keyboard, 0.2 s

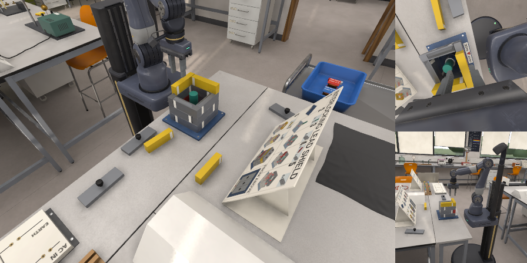R -86 420 728, 0 100 0, -78 0 62, 40. Base. Camera 644, -2 72 70, 100 3 0

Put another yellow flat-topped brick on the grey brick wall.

> a18 f20 s36 e2
